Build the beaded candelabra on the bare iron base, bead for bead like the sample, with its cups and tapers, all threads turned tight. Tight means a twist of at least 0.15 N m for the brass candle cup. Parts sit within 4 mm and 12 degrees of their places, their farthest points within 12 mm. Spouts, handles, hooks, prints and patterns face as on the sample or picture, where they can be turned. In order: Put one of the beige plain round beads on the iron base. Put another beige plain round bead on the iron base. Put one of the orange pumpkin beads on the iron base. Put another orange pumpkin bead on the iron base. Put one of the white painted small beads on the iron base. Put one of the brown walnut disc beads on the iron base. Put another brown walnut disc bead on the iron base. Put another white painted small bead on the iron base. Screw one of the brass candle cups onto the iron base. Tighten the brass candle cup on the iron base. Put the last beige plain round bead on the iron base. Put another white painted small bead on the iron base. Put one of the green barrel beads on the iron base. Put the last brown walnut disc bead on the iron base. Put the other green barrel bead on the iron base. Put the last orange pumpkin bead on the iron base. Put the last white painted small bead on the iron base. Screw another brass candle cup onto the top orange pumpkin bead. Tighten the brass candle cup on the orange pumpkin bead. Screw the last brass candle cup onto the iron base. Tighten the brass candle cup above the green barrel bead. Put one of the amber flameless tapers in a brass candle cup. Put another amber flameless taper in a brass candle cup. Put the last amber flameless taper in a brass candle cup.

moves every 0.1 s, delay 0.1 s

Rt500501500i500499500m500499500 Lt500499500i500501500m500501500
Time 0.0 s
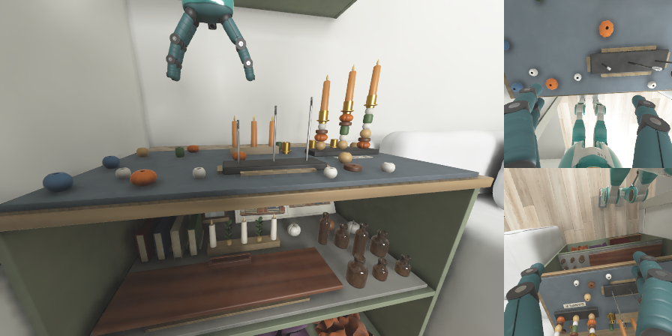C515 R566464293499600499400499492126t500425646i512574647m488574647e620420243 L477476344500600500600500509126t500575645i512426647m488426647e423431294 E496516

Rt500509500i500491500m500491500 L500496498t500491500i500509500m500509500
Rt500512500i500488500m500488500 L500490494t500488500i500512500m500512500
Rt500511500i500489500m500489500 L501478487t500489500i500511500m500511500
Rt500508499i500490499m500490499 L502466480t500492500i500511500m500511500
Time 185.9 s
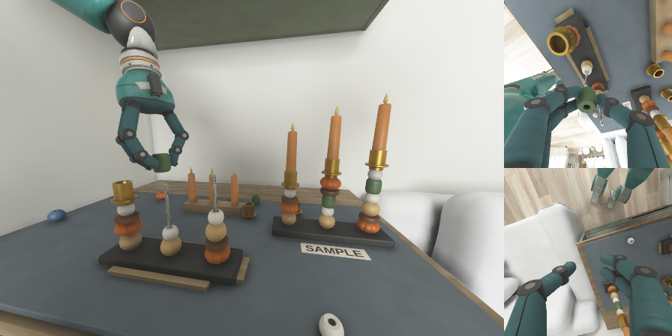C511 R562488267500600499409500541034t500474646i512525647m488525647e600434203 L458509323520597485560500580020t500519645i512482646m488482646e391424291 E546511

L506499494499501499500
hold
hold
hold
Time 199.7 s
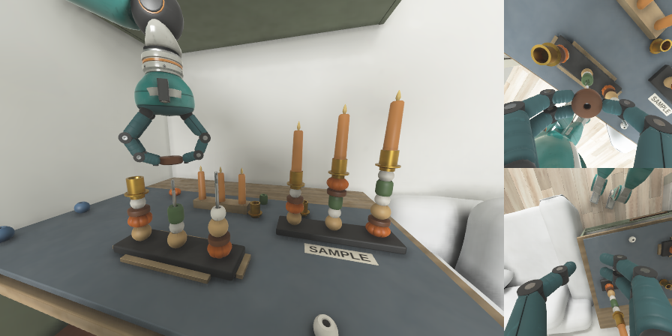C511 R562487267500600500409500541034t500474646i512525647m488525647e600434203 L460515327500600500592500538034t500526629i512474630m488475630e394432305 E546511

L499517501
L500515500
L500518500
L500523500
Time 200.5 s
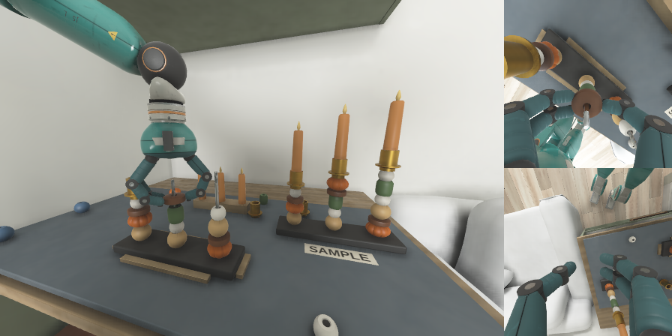C511 R562487267500600499409500541034t500474646i512525647m488525647e600434203 L460532327500600500593500538034t500526629i512474630m488475630e396438313 E546511

Lt500501500i500499500m500499500
L500500500t500502500i500498500m500498500
Lt500504500i500496500m500496500
hold
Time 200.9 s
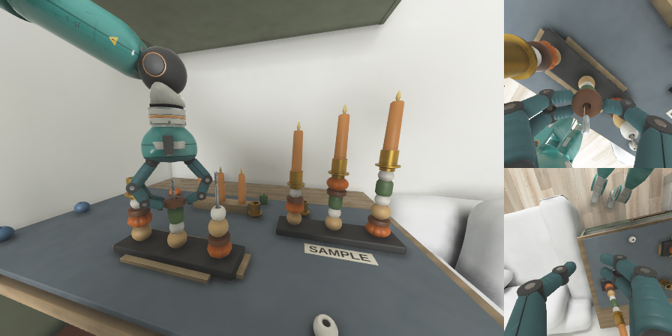C511 R562487267500600500409500541034t500474646i512525647m488525647e600434203 L460532327500600500592500538038t500528629i512472630m488473630e396438313 E546511

Lt500503500m500497500
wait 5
Lt500502502i500498502m500498502
Lt500510510i500489510m500489510
Lt500524516i500473516m500473516
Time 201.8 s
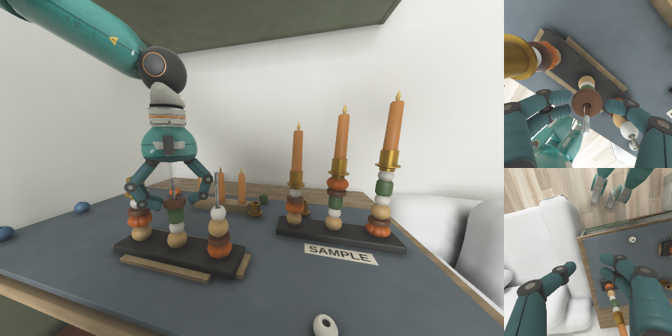C511 R562487267500600499409500541034t500474646i512525647m488525647e600434203 L460532327500600500592500538050t500534632i512467634m488467633e396438313 E546511

Lt500537514i500467514m500467514
Li500472507m500472507
Lt500519501
Lt500509498i500490499m500490499
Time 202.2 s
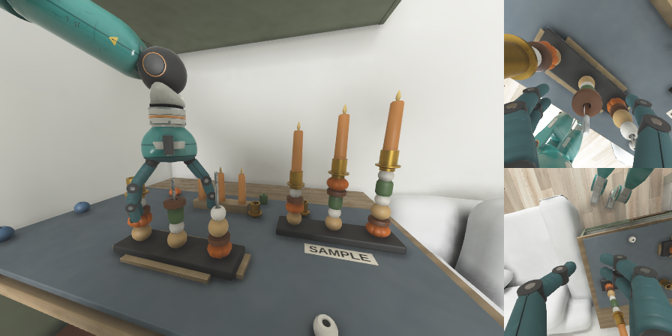C511 R562487267500600499409500541034t500474646i512525647m488525647e600434203 L460532327500600500592500538122t500570647i512431647m488431647e396438313 E546511

Lt500505499
hold
L500496501500499500500t500489500i500510500m500510500
L501490503500497500500i500513500m500513500
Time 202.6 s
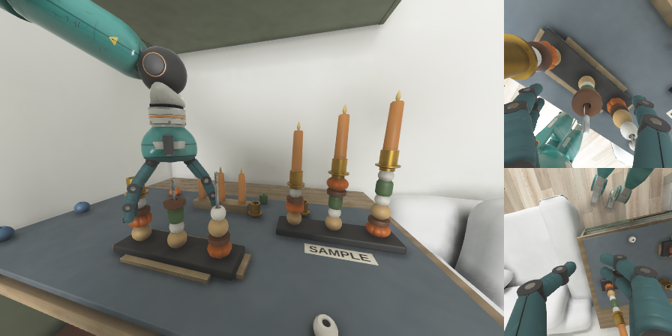C511 R562487267500600499409500541034t500474646i512525647m488525647e600434203 L460532327500600500592500539126t500573646i512429647m488429647e396438313 E546511

L503478506500493500500t500489499i500512500m500512500
L504464510500489500500t500492499i500511499m500511499
L508458515500486500500t500494500i500512500m500512500
L515463519500484501500t500494500i500512500m500512500
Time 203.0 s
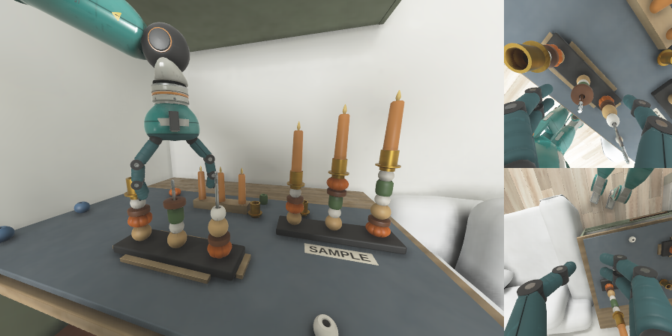C511 R562487267500600500409500541034t500474646i512525647m488525647e600434203 L462518332500600500585500552097t500559646i512445646m488445646e395434309 E546511

L525476525500483501500t500494500i500513500m500513500
L534489532500482500500t500493500i500512500m500512500
L540501535500482500500t500492500i500512500m500512500e529556547
L542510536500483500500t500491500i500512500m500512500e538557543
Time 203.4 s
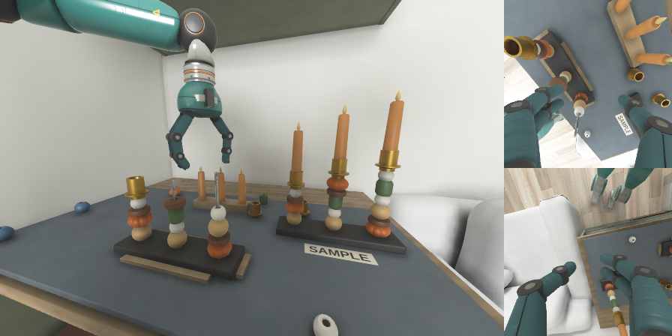C511 R562487267500600499409500541034t500474646i512525647m488525647e600434203 L475512344500600499569500573075t500551646i512460646m488460646e403452325 E546511

L541515537501484500500t500491500i500512500m500512500
L537520538501484500500t500491500i500511500m500511500
L534522540501484500500t500491500i500505500m500505500
L530525542501484500500t500489500i500505500m500505500
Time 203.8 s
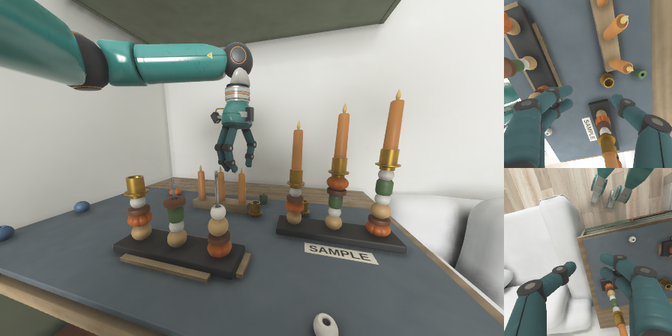C511 R562487267500600500409500541034t500474646i512525647m488525647e600433203 L491519361500600499549501587051t500540646i512472647m488472647e421470338 E546511

L527527544501484500500t500488500
L524528545501483500500t500498500i500501500m500501500
L521528544502484500500t500492498i500507498m500507498
L519527543502485500500t500496500i500501500m500501500
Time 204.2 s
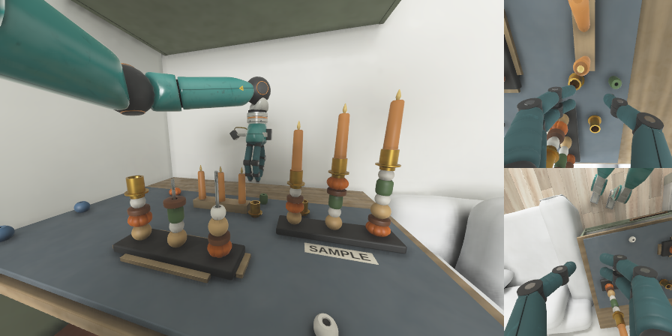C511 R562487267500600500409500541034t500474646i512525647m488525647e600433203 L501531379500600498526502597040t500532646i512475646m488475646e438479341 E546511

L515522536502488500500t500490498i500506499m500506499
L509516525502492500500t500482495i500512497m500511497
L504509515502496499500t500500501i500497501m500497501
Lt500505502
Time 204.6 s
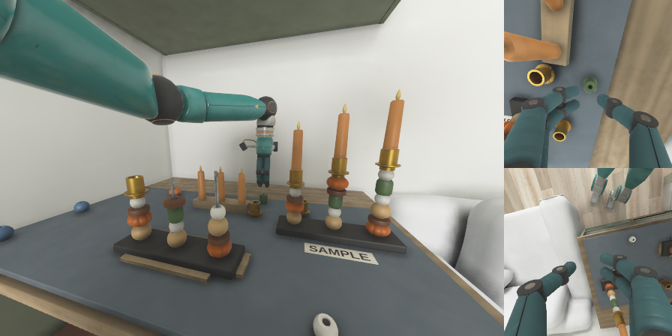C511 R562487267500600499409500541034t500474646i512525647m488525647e600433203 L506538390500600499513501599018t500518643i512483645m488483645e450482341 E546511

L499500502501500500500
hold
Li500499500
hold
L500500500
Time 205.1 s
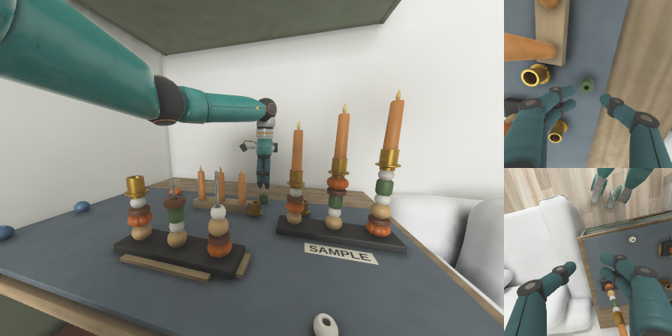C511 R562487267500600499409500541034t500474646i512525647m488525647e600433203 L506538391500600500513500599035t500526646i512475647m488475647e450482341 E546511

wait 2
L500508500
L499517500
L499526499
L499528499
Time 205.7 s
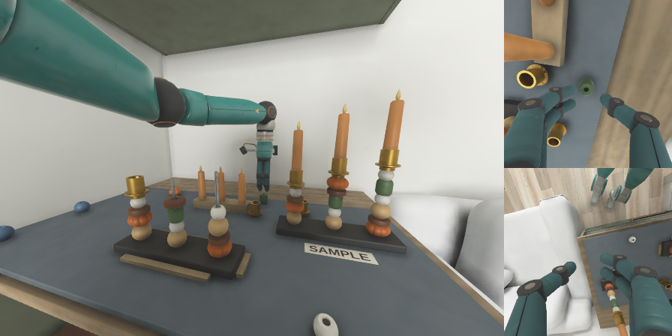C511 R562487267500600500409500541034t500474646i512525647m488525647e600433203 L506543391500600500513500599035t500526646i512475647m488475647e450485341 E546511

L499524500500500499500
L499516501
L500507500
hold
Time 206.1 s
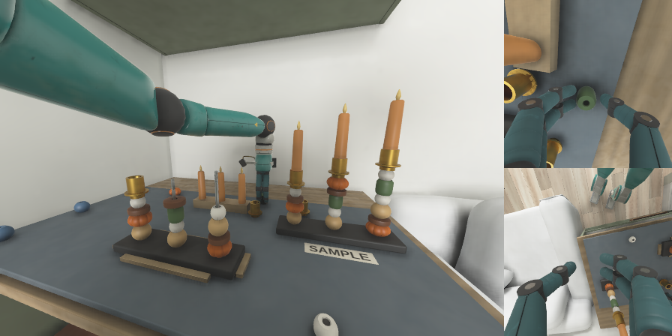C511 R562487267500600500409500541034t500474646i512525647m488525647e600433203 L505552391500600500513500599035t500526646i512475647m488475647e450489340 E546511

L500500500
Lt500496500i500504500m500505500
Lt500495500i500505500
L500500500t500495500i500505500m500506500
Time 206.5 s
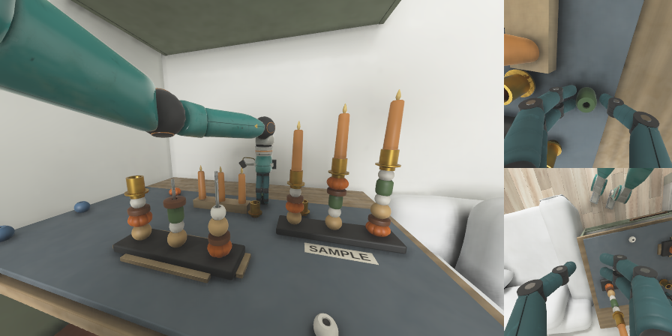C511 R562487267500600500409500541034t500474646i512525647m488525647e600433203 L505552391500600500513500599029t500524646i512477647m488478647e450489340 E546511

Lt500499500i500501500m500501500
Lt500495499i500504499m500505499
Lt500488496i500509497m500509497
Lt500482493i500513495m500514495
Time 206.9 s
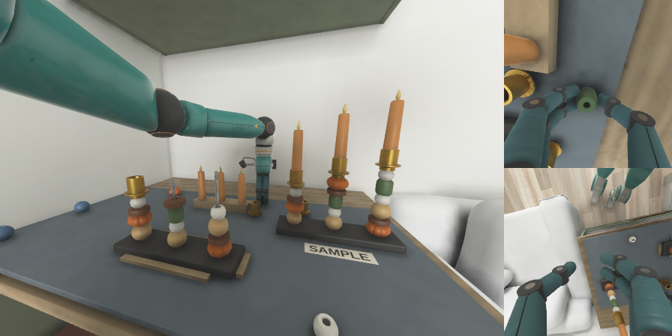C511 R562487267500600499409500541034t500474646i512525647m488525647e600433203 L505552391500600500513500599022t500520645i512481646m488481647e450489340 E546511

Li500512496
Lm500514495
hold
hold
L500493500
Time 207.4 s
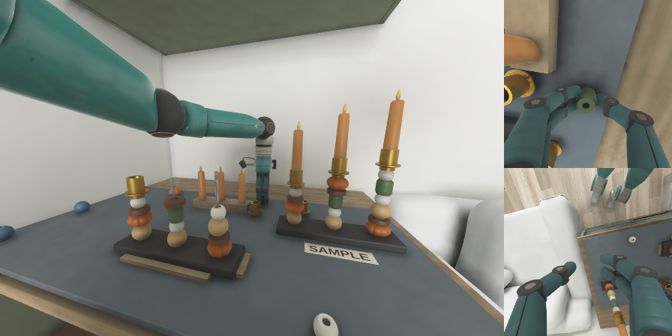C511 R562487267500600499409500541034t500474646i512525647m488525647e600433203 L505552391500600500513500599020t500518645i512482646m488481646e450489340 E546511

L500486499
L499478496
L496474491500501501500
L493469481500503500500
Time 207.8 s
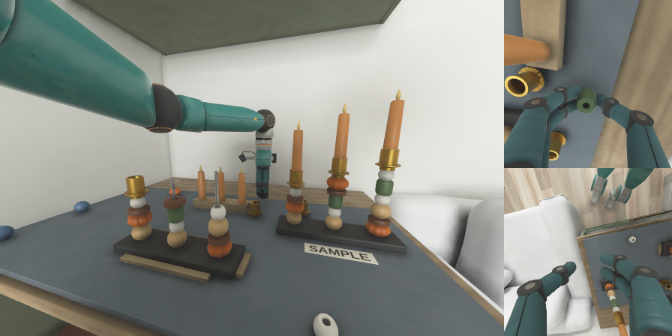C511 R562487267500600499409500541034t500474646i512525647m488525647e600433203 L505544389500600500514500599020t500518645i512482646m488481646e447485341 E546511

L490466470499505500500
L486465463499506500500
L485466460499507500500
L485467459499507500500
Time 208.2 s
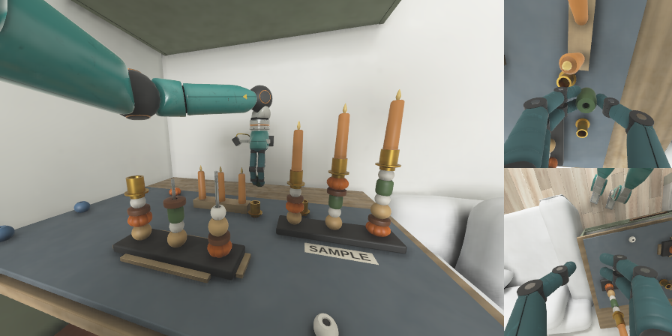C511 R562487267500600499409500541034t500474646i512525647m488525647e600434203 L500529374501600500522500597020t500518645i512482646m488481646e433478341 E546511

L485468458499506500500
L485469457499506500500
L484470455499506501500
L484472455499506501500
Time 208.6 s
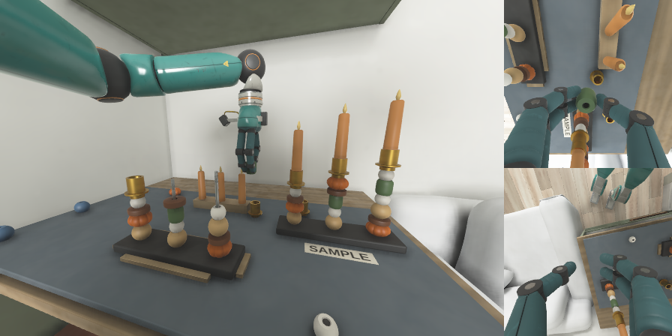C511 R562487267500600499409500541034t500474646i512525647m488525647e600434203 L494515356500600501531499595020t500518645i512482646m488481646e422469338 E546511

L484473454499507500500
L483475453499507500500
L483477453499506500500
L484480455499506500500
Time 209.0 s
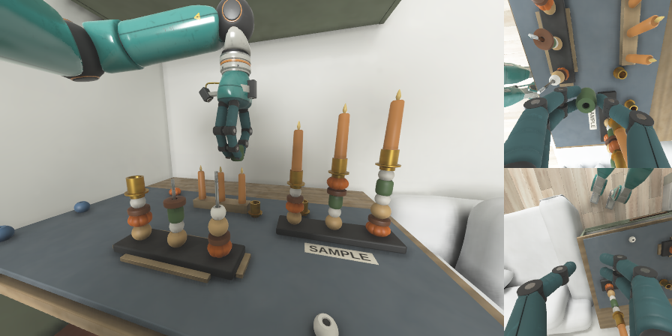C511 R562487267500600499409500541034t500474646i512525647m488525647e600434203 L487505336500600501540499592020t500518645i512482646m488481646e414460333 E546511

L486483458499506500500
L490488469499504500500
L494493481498502500500
L497497491
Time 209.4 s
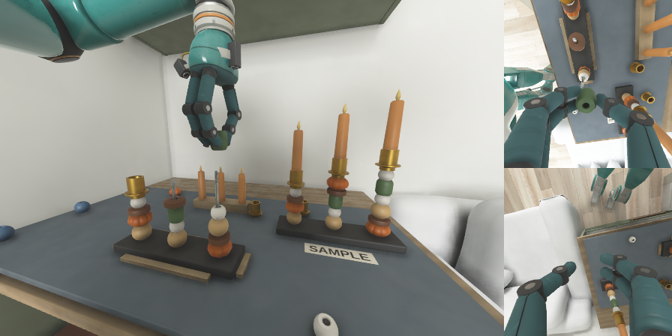C511 R562487267500600499409500541034t500474646i512525647m488525647e600434203 L483499322500600500546500589020t500518645i512482646m488481646e409455330 E546511

hold
hold
hold
L500506500
L500512500
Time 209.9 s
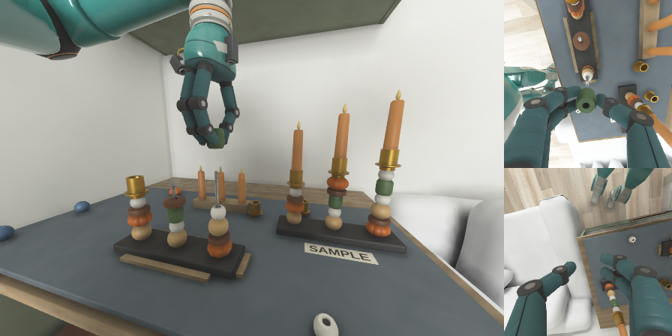C511 R562487267500600499409500541034t500474646i512525647m488525647e600433203 L482499321500600499546500589020t500518645i512482646m488481646e409455330 E546511

L499518501
L499521501
L499520500
L500516500
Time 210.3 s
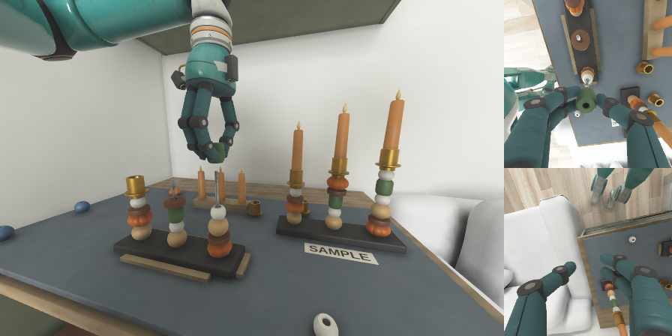C511 R562487267500600500409500541034t500474646i512525647m488525647e600433203 L482507322500600499546501589020t500518645i512482646m488481646e408456330 E546511

L500517500
L500521500
L500527500
L500530500
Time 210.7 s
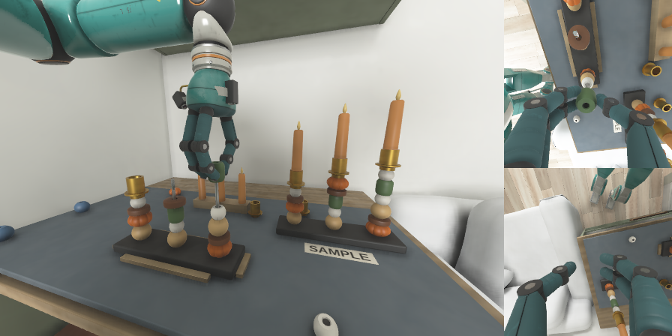C511 R562487267500600500409500541034t500474646i512525647m488525647e600433203 L482516322500600499546500589020t500518645i512482646m488481646e408459330 E546511

L500524500
L500515500t500489496i500509498m500511497
L500507500t500496499i500503499m500504499
Lt500501500i500499500m500499500
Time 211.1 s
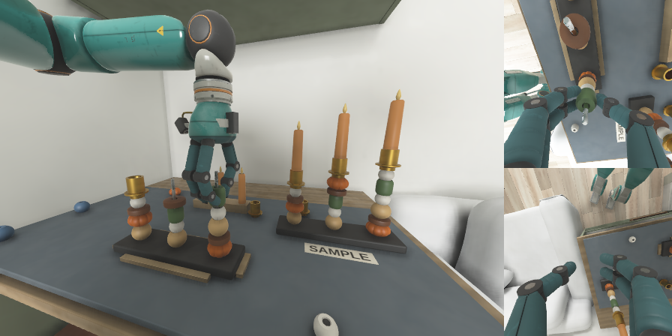C511 R562487267500600500409500541034t500474646i512525647m488525647e600433203 L482525322500600499546500589020t500519645i512482646m488481646e408461331 E546511

Lt500502500i500498500m500498500
Lt500503500i500497500m500497500
Li500497500m500497500
hold
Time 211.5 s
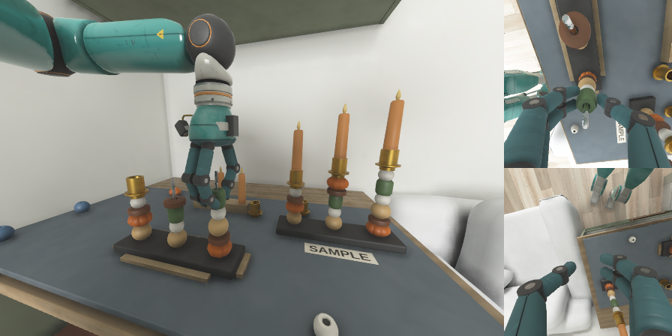C511 R562487267500600499409500541034t500474646i512525647m488525647e600433203 L482525322500600499546500589026t500522645i512480646m488479646e408462331 E546511

Lt500502500i500498500m500498500
Lt500502500i500498500
Lt500502500m500499500
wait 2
L498493501
L495485503
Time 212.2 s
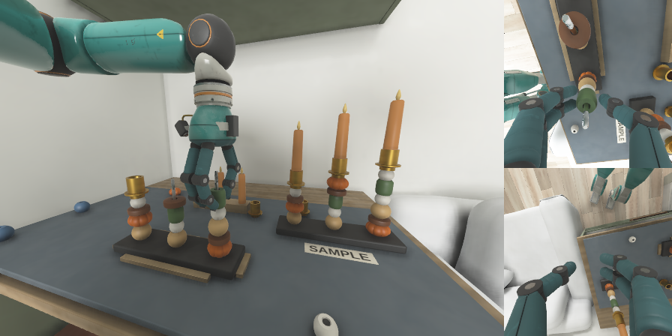C511 R562487267500600499409500541034t500474646i512525647m488525647e600434203 L482525322500600499546500589031t500525645i512477646m488476647e407461330 E546511

L486475508
L476470514t500505500i500495500m500495500
L469473524500495500500t500510500i500490500m500490500
L467482533499489499500e480455461
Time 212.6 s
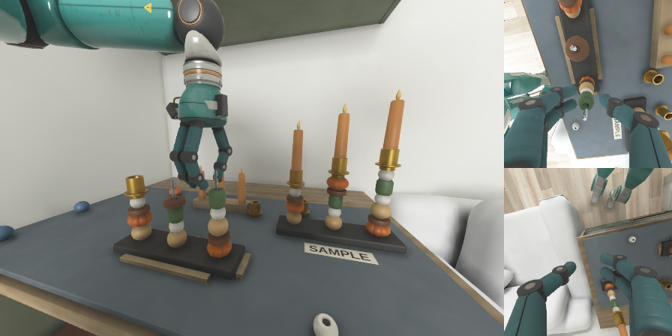C511 R562487267500600499409500541034t500474646i512525647m488525647e600433203 L474514326500600500545500589036t500527645i512474646m488474647e399443318 E546511

L469492539499485498500
L472500542499482498500
L474506542499481499500
L475508541500481498500
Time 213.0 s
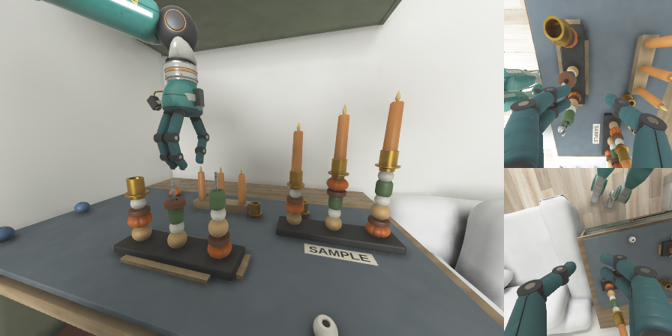C511 R562487267500600499409500541034t500474646i512525647m488525647e600434203 L461512343503600498523501597051t500534645i512467646m488467647e395434309 E546511

L475510540500481498500
L475511540500481498500
L476512540500481498500
L476513540500481498500
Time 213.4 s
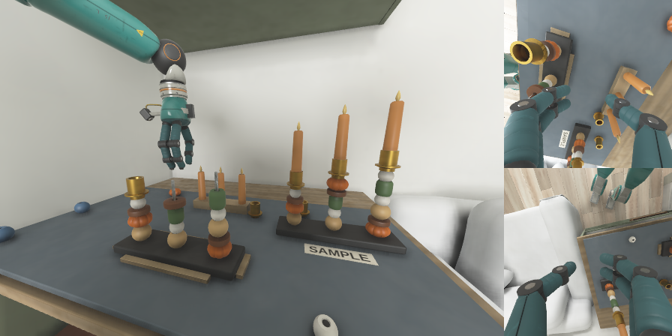C511 R562487267500600500409500541034t500474646i512525647m488525647e600434203 L450516360507600499495502600051t500535645i512467646m488466647e396436311 E546511

L475514539500482498500
L475515539501482498500
L476516539501481498500
L477517538501481498500
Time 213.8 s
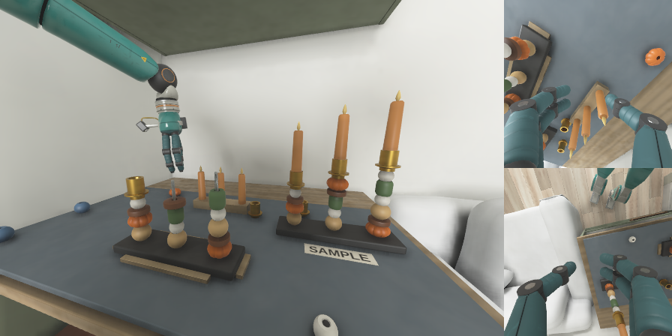C511 R562487267500600500409500541034t500474646i512525647m488525647e600434203 L439522377511599501468502595051t500535645i512467646m488466647e397442316 E546511

L477517538501481498500
L477518538501481498500
L476520537501481499500
L477521536502482499500
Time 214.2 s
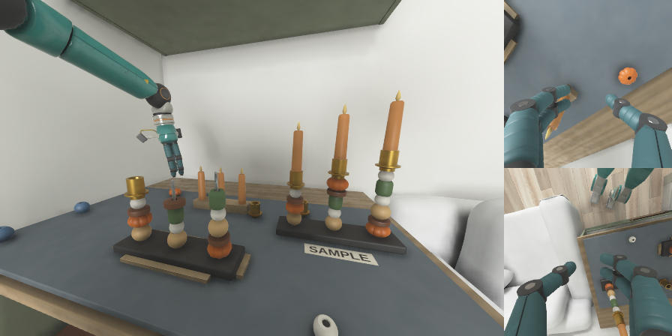C511 R562487267500600500409500541034t500474646i512525647m488525647e600434203 L429530393513599505442504582051t500535645i512467646m488466647e399453323 E546511

L479520535502483499500
L481518532502484499500
L486514524502488499500
L491509515502492500500
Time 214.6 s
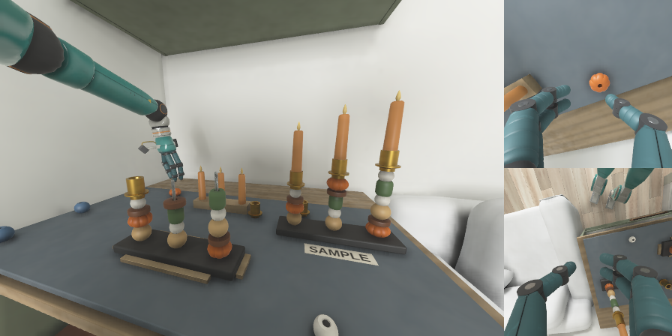C511 R562487267500600500409500541034t500474646i512525647m488525647e600434203 L419538407513599510424504565051t500535645i512467646m488466647e404466329 E546511

L496504507501496500500
hold
hold
hold
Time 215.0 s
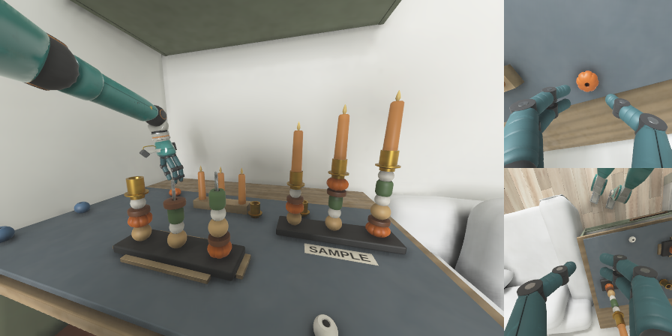C511 R562487267500600500409500541034t500474646i512525647m488525647e600434203 L418540410513598511421503561051t500535645i512467646m488466647e405467330 E546511

L499507499
L499516499
L500525499
L500528500
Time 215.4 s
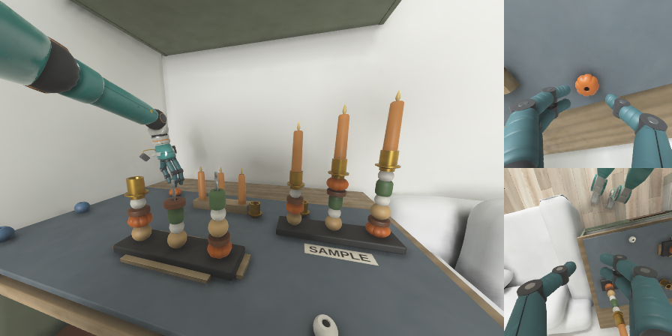C511 R562487267500600500409500541034t500474646i512525647m488525647e600434203 L418546410513598512421503561051t500535645i512467646m488466647e406470330 E546511

L500524500
L500516500
L500507500
L500502500
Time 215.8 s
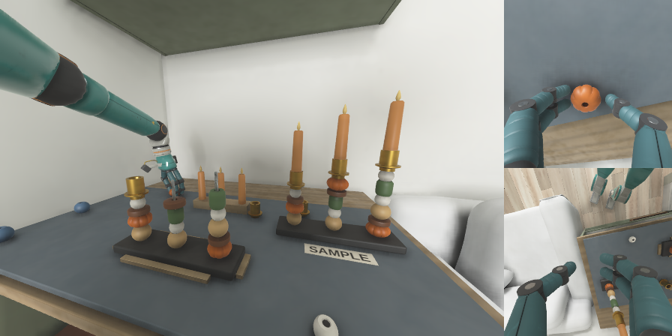C511 R562487267500600499409500541034t500474646i512525647m488525647e600434203 L418553409513598511421503561051t500535645i512467646m488466647e407474331 E546511

hold
Lt500492500i500508500m500508500
Lt500499500i500501500m500501500
Lt500495500i500503500m500504500
Lt500493499i500505500m500505499
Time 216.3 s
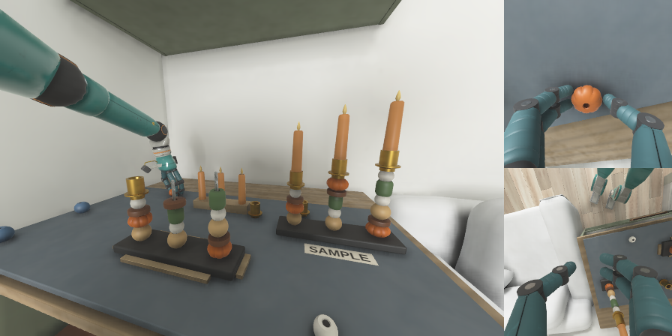C511 R562487267500600500409500541034t500474646i512525647m488525647e600434203 L418553409513598512421503561044t500531645i512470646m488470647e407474331 E546511

Lm500506499
Lt500494499i500505499m500506499
Lt500495499i500505499m500507499
Lt500494499
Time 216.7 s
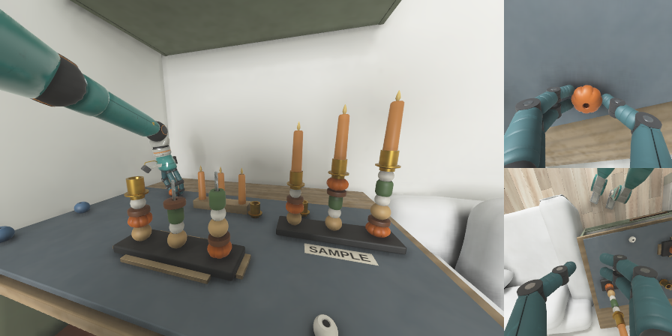C511 R562487267500600499409500541034t500474646i512525647m488525647e600434203 L418553409513598512421503561038t500528645i512473646m488472646e407474331 E546511

Lm500506499
hold
hold
L500493500
L500485499
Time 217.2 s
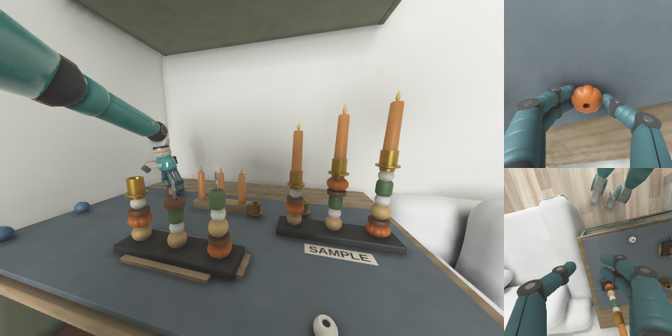C511 R562487267500600499409500541034t500474646i512525647m488525647e600434203 L418552409513598512421503561038t500528645i512473646m488472646e406474331 E546511

L502478496500502500500
L505475490500505500500
L511473478500512500500
L516472467500518500500
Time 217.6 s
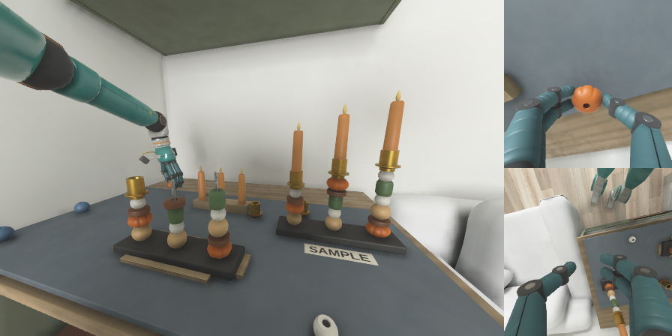C511 R562487267500600499409500541034t500474646i512525647m488525647e600434203 L420542405514598511427503568038t500528645i512473646m488472646e402464327 E546511

L519471460500522500500
L521470457499523499500
L522472455499524499500
L522474455499524500500e494466477
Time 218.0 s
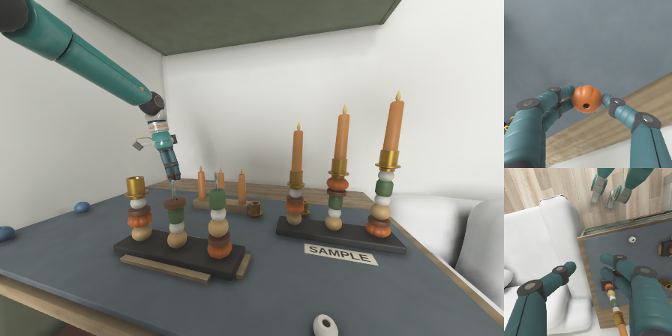C511 R562487267500600499409500541034t500474646i512525647m488525647e600434203 L429530387517598506453503588038t500528645i512473646m488472646e398444318 E546511

L522475455499524500500e493472477
L523476454499524499500
L523477453499523499500
L524479453499523500500
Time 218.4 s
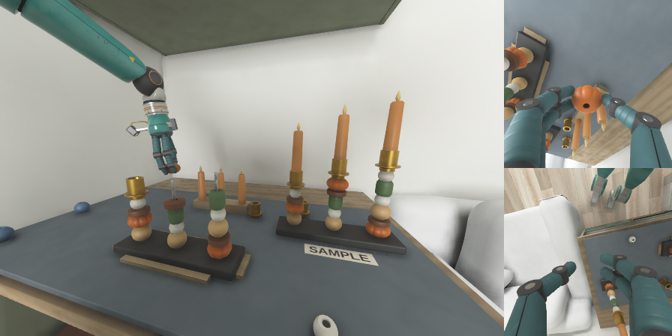C511 R562487267500600499409500541034t500474646i512525647m488525647e600434203 L440519367517598499487503599038t500528645i512473646m488472646e396432308 E546511

L524480454500524500500
L524481453500524499500
L524483452499523499500
L524485452499523500500e495495487
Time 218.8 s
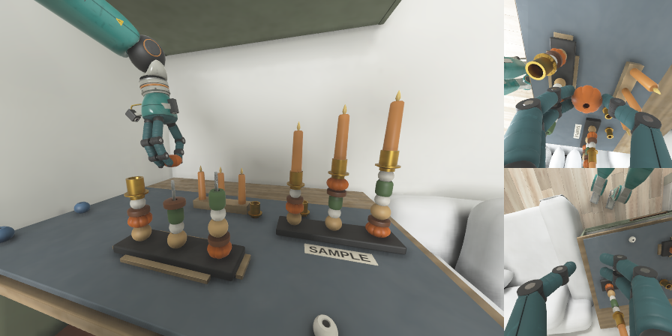C511 R562487267500600499409500541034t500474646i512525647m488525647e600434203 L450511346516598494522502598038t500528645i512473646m488472646e395425299 E546511

L524487454499523500500
L521489458499521500500
L516492469499515500500
L510496480499509499500
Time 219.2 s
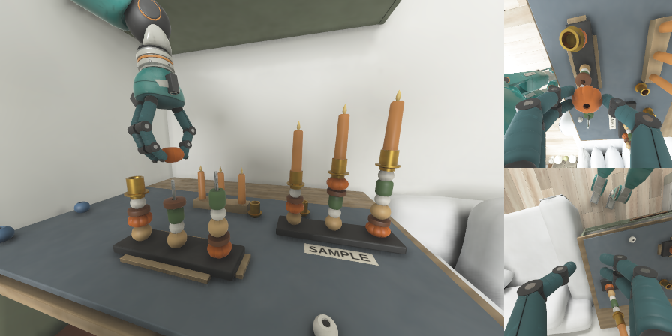C511 R562487267500600499409500541034t500474646i512525647m488525647e600434203 L459506329513599489549503587038t500528645i512473646m488472646e393424296 E546511

L505499491499504499500
hold
L500500500
L500500500500500500500
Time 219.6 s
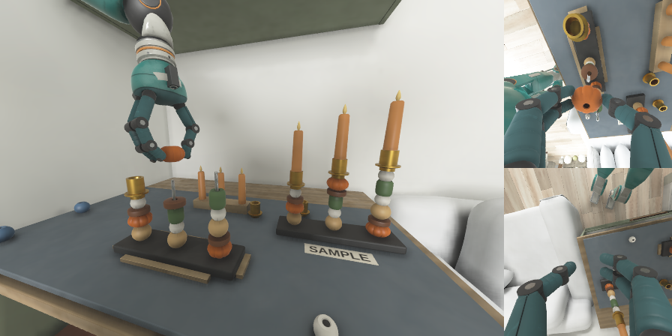C511 R562487267500600499409500541034t500474646i512525647m488525647e600434203 L461506327513598488552503585038t500528645i512473646m488472646e393424296 E546511

L500501500
L499506501500502500500
L497511502500504500500
L497516502500504500500
L498519501
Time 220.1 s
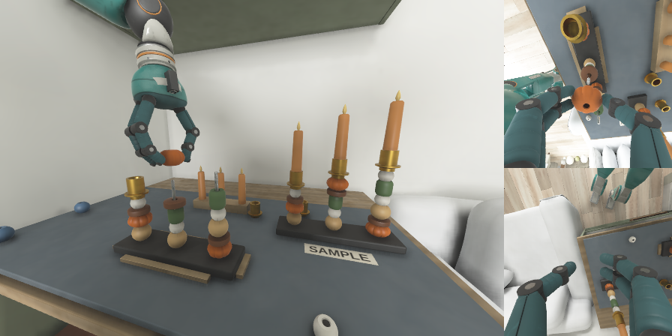C511 R562487267500600499409500541034t500474646i512525647m488525647e600434203 L460509327513598488556503583038t500528645i512473646m488472646e393425298 E546511

L499518500500501500500
L500515500
L500518500
L500522500
